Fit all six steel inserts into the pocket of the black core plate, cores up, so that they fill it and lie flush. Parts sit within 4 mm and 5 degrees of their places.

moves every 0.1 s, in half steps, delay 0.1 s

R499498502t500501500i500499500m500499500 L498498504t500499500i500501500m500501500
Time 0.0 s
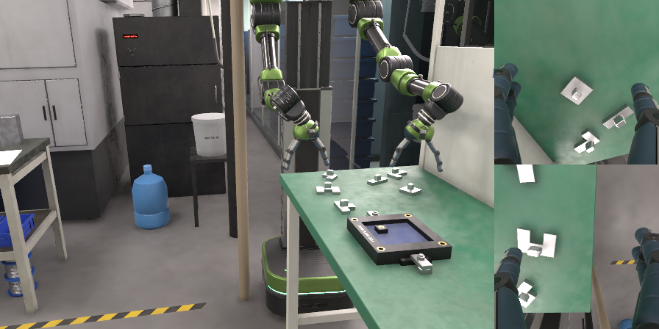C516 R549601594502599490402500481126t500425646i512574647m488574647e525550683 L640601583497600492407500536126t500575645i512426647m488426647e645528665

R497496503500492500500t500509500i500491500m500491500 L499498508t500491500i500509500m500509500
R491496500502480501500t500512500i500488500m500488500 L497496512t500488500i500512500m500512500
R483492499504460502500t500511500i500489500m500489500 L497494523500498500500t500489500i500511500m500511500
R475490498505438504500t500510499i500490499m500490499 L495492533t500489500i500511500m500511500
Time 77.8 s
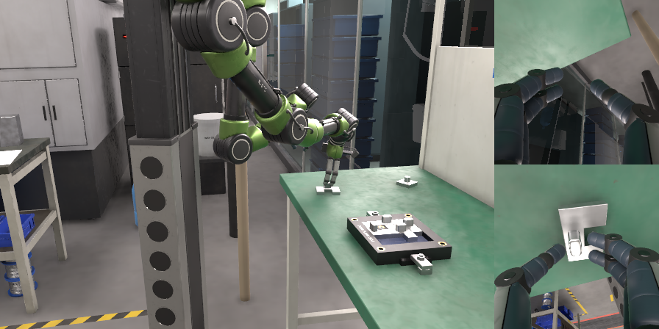C516 R571623608482598493492492401017t500483646i512516646m488517646e524553529 L550600650526592530415507553031t500525646i512476646m488476647e486580578

Rt500511494i500492496m500492496
R497502497t500521488i500484492m500484493
Rt500527484i500478489m500479490
hold
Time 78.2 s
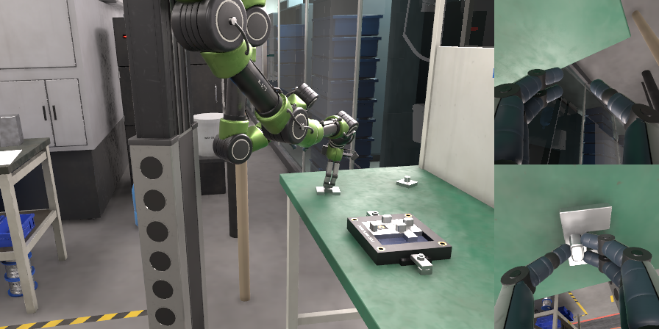C516 R571624608482598493492492401008t500487643i512513645m488513645e524553529 L550600650526592530415506553031t500525646i512476646m488476647e485580578

Rt500526486i500478490m500479491
Rt500525486m500479490
hold
R498494499i500478489
R498488499
R498476499
R498464499
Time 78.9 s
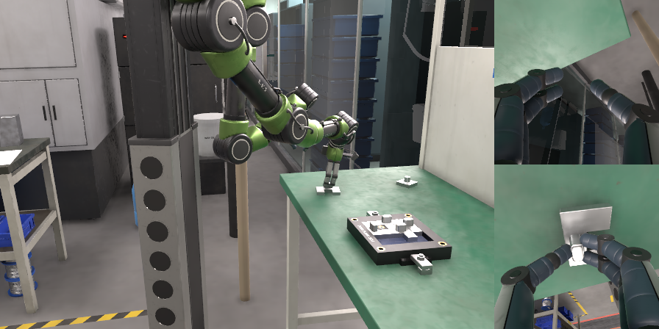C516 R571624608482598493492492401008t500488643i512512645m488513645e523553529 L550600650526592530415506553031t500525646i512476646m488476647e485580578

R498454499
R498450499
R496452498
R496460498
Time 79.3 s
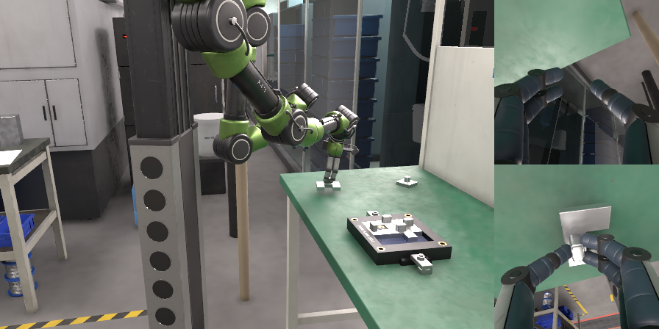C516 R571618608482598494492492401008t500488643i512512645m488513645e523554528 L550600650526592530415507553031t500525646i512476646m488476647e485580578

R498472499
hold
hold
R499494497
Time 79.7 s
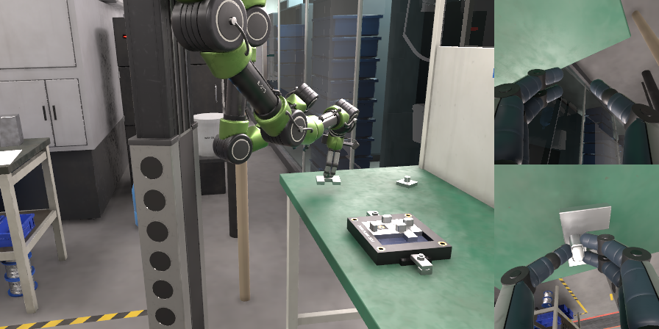C516 R571614608482598494492492401008t500488643i512512645m488513645e523554528 L550600650526592530415506553031t500525646i512476646m488476647e485580578

hold
hold
R502492486500488500500t500524487
R507488468500474500500
R515482441500452500500
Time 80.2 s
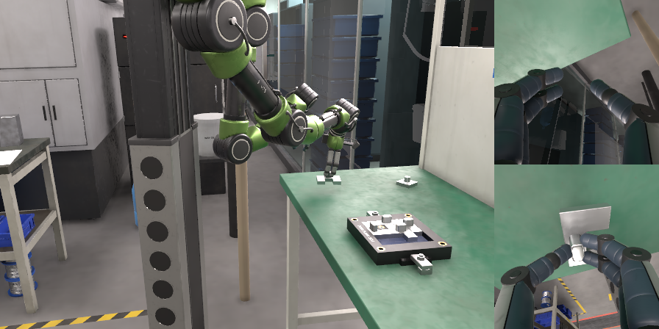C516 R572613606483598493497492400008t500488643i512512645m488513645e523554528 L550600650526592530415507553031t500525646i512476646m488476647e485580578

R522480418500432500500
R528476401500416500500
R531474389498408499500
R532474387499406497500
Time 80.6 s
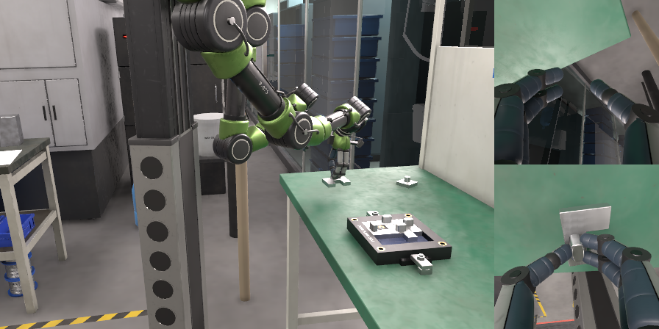C516 R576610592488598486537492407008t500488643i512512645m488513645e527555523 L550600650526592530415506553031t500525646i512476646m488476647e485580578

R530476386502410494500
R527480398510428482500
R521482407519448471500
R518482409526460455500
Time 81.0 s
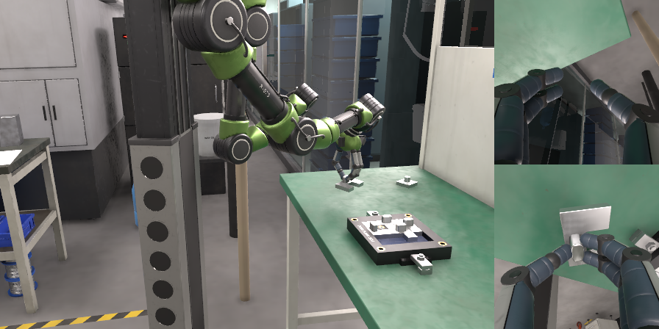C516 R581608575502599488572491431008t500488643i512512645m488513645e526560516 L551600650526592530415507553031t500525646i512476646m488476647e485580578

R515480404530462441500
R516474402523454432500
R516468402511446429500t500524488i500477488m500478489
R518462408498440429500
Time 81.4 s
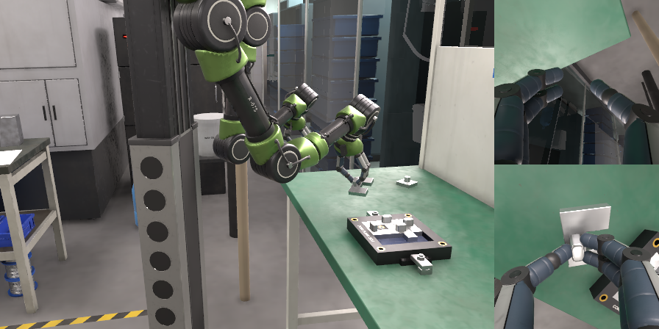C516 R585605560536593507580473447008t500488643i512512645m488513645e511573500 L550600650526592530415507553031t500525646i512476646m488476647e485580578

R517462416485436435500
R516464422475436441500
R516468428467434446500
R514476432462434453500 L498498499
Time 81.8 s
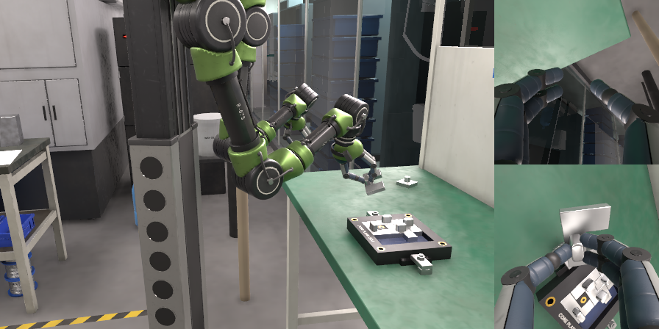C516 R589599548561578516579442481008t500487643i512512645m488513645e501578492 L550600650526592530415507553031t500525646i512476646m488476647e486580578

R515484437455434459500
R514490438452436466500
R513496440447436472500
R515498441443438480500
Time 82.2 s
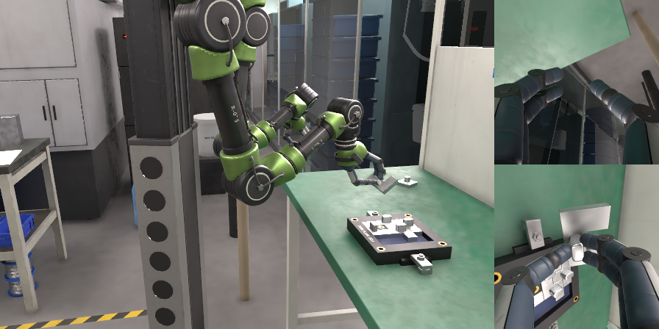C516 R592597538569569521564427525008t500487643i512512645m488513645e497579489 L550600650526592530415506553031t500525646i512476646m488476647e486580578

R516502439440438487500
R518502438439440495500
R519504436440442502500
R521508433441444511500
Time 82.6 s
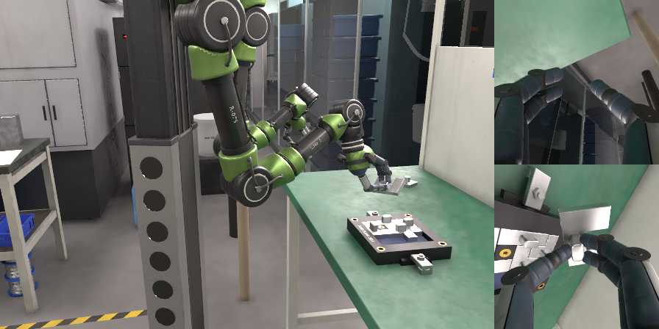C516 R595598528565573521545440566008t500487643i512512645m488513645e497579488 L550600650526592530415506553031t500525646i512476646m488476647e486580578

R520512428442446518500
R524516421446448529500
R526518415452450536500
R530522406460452546500
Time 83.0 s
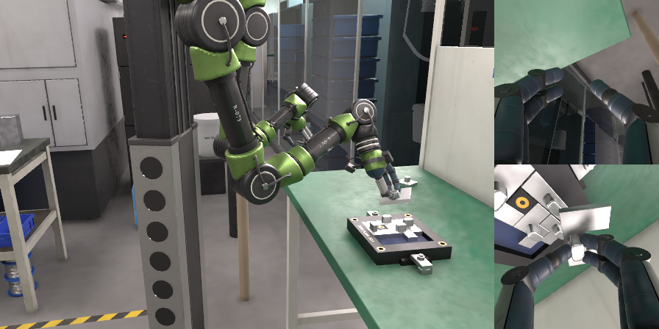C516 R599601516548586514528470591008t500487643i512512645m488513645e503578490 L550600650526592530415507553031t500525646i512476646m488476647e486580578

R532526401469452552500
R532526401478448545500
R531524404487446534500
R523520423494450519500
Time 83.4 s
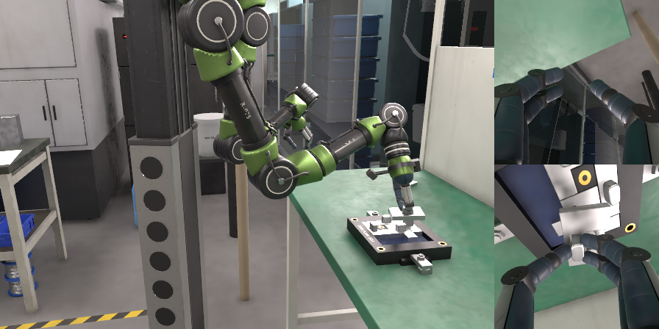C516 R604606500521597511505488599008t500487643i512512645m488513645e513575488 L551600650526592530415506553031t500525646i512476646m488476647e486580578

R515514441499460508500t500523489
R506506466499474502500
hold
hold
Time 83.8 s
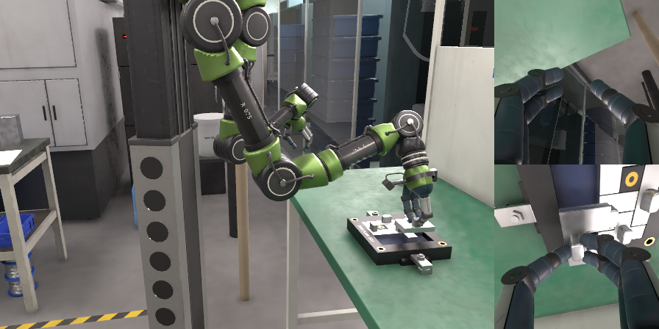C516 R606609493514598513488488599008t500487644i512512645m488513645e514575486 L550600650526592530415507553031t500525646i512476646m488476647e486580578

hold
R498496499501500498500
hold
hold
R496506498
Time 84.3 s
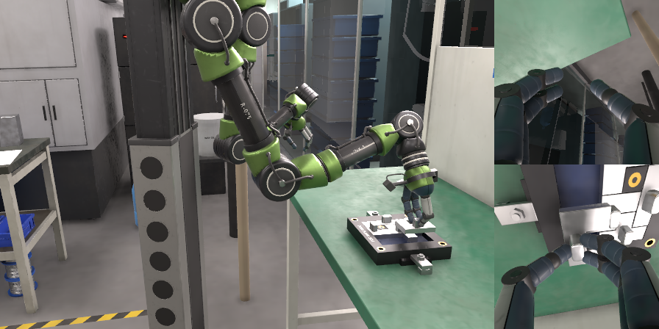C516 R606609493515598513487489599008t500487644i512512645m488513645e514575485 L551600650526592530415506553031t500525646i512476646m488476647e486580578

R496516500
R496524500
R497524501
R497522501
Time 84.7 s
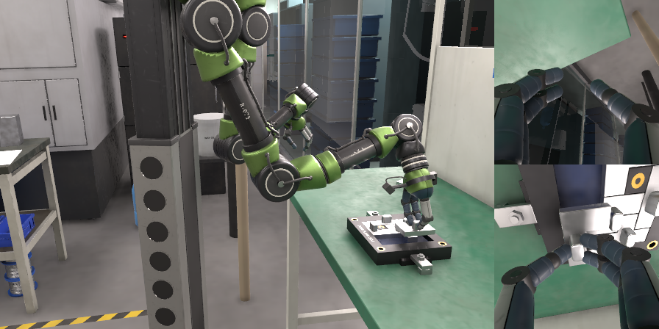C516 R606612493515598513487488599008t500487644i512512645m488513645e513575485 L550600650526592530415506553031t500525646i512476646m488476647e486580578

R497518501
R497514501
R498514499
R498514499
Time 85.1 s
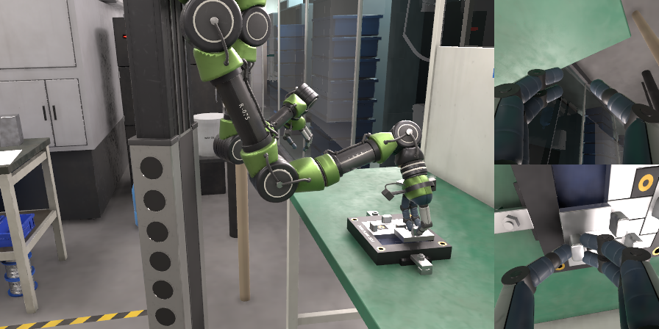C516 R606615493515598513487488599008t500487644i512512645m488513645e512576485 L550600650526592530415506553031t500525646i512476646m488476647e486580578

R498514499
R498512499i500477487m500478488
R498510499
hold
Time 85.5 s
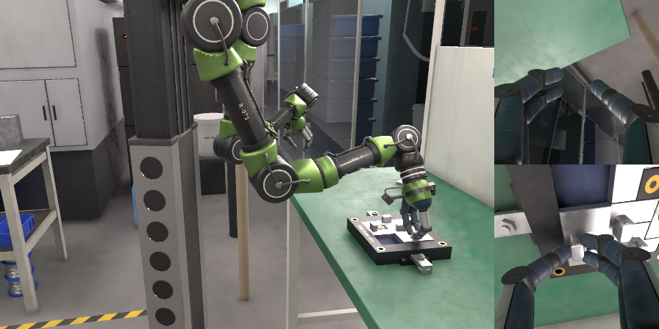C516 R606618493515598513487489599008t500487644i512512645m488513645e512576485 L550600650526592530415506553031t500525646i512476646m488476647e486580578

hold
hold
R498502499t500512495i500488495m500488495 L516498494500502500500
Rt500499500i500499500m500499500 L539498486500506500500
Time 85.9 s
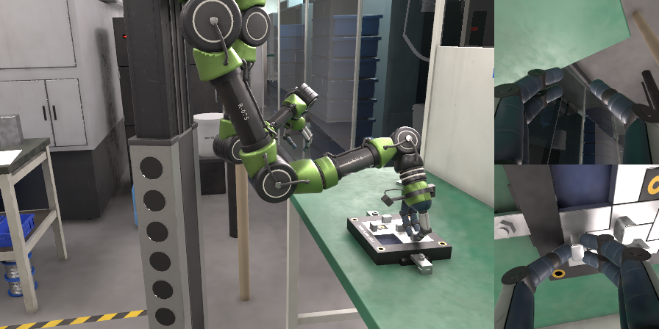C516 R606619493515598513487489599008t500487644i512512645m488513645e512576485 L551600650526592530416506553031t500525646i512476646m488476647e486580578

Rt500498500i500501500m500501500 L574496475500512500500
Rt500497500i500502500m500502500 L601498468502518496500
Rt500497500i500503500m500503500 L626498461505524493500
R499498497t500495500i500506500m500506500 L637502455507528488500
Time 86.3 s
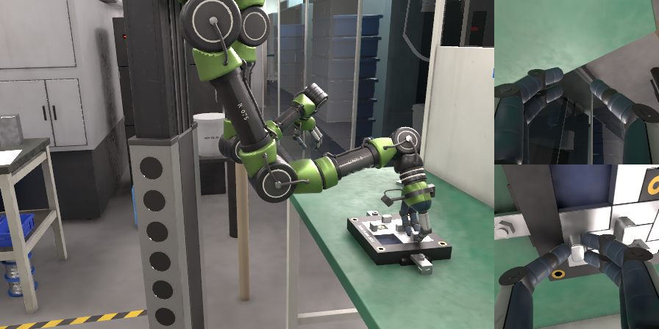C516 R606619493515598513487488599014t500484644i512515646m488515646e512576485 L565600646529591529420507560031t500525646i512476646m488476647e492581584

R496482498t500494501i500507500m500506500 L643504451506528485500
R494462498t500494502i500506501m500505501 L645508452502526486500
R485446494497498497500 L647512453498522488500
R472438484494496493500 L649518454494520493500
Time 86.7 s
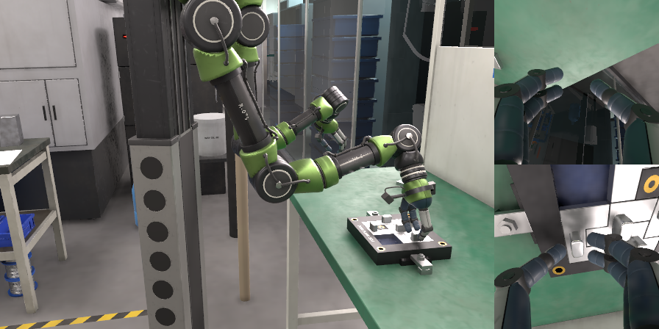C516 R606615493516598513487489599026t500478645i512521646m488521646e512576485 L589601638539588526430510571031t500525646i512476646m488476647e502582588

R443440466489490484500 L649522454491516500500
R414442447484486476500 L646526455487514510500
R387448433480482472500 L646528455483510519500
R371454424477480473500 L644532454483510525500
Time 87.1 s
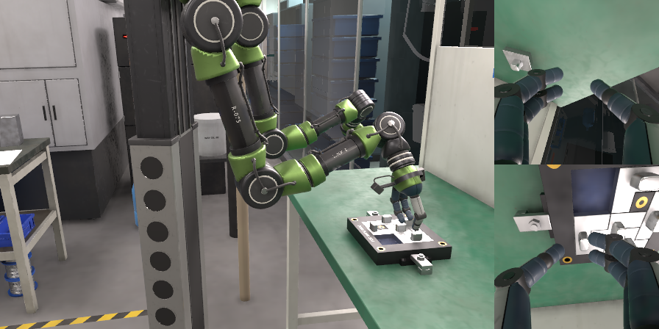C516 R595605486525596507480498598028t500477646i512522647m488522647e497580482 L613606630537591517436512576031t500525646i512476646m488476647e522578592

R363462419474478480500 L641534457484512528500
R364470417474478489500 L634538458486514527500
R369480419476478494500 L621536463488514523500
R380488426480480496500 L604534467490512518500
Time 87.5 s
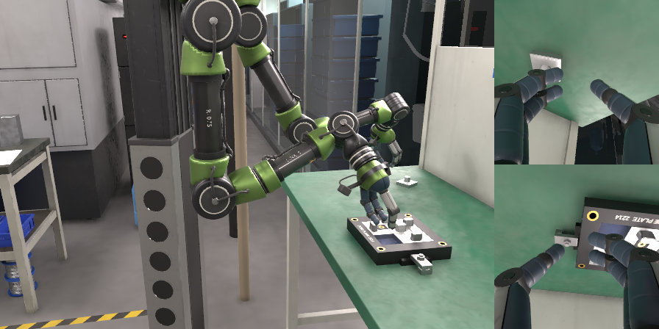C516 R574600473534594498468513594028t500477646i512522647m488522647e470581477 L635612623524597508439508579031t500525646i512476646m488476647e548567594

R402496440485484494500 L578526475493510510500
R425498457490490493500 L554518482
R457500475493494495500 L529510489499504502500
hold
